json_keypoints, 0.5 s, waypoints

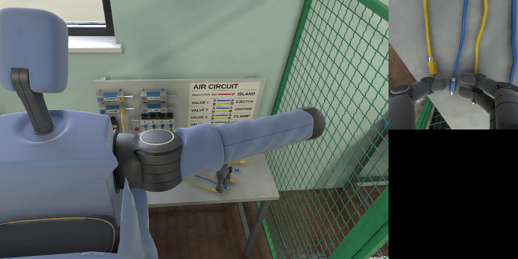R 499 -573 12, -7 -12 -99, 89 -45 -1, 23, tips 0 -24 158, 15 22 160, -15 22 160. Base. Camera -428 -253 1289, 73 -11 -68, -11 -99 5
{"arm": {"points": [507.9, -558.6, 130.9, 480.1, -563.2, 12.3, 518.4, -582.7, 11.9], "thumb": [0.0, -23.6, 158.3], "index": [15.2, 22.1, 159.7], "middle": [-15.2, 21.7, 160.0]}, "base": [0.0, 0.0, 0.000]}

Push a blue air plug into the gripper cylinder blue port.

{"arm": {"points": [507.6, -558.2, 120.0, 480.2, -562.7, 1.2, 518.6, -582.2, 0.9], "thumb": [0.0, -23.5, 158.3], "index": [15.2, 22.3, 160.6], "middle": [-15.2, 21.5, 160.1]}}
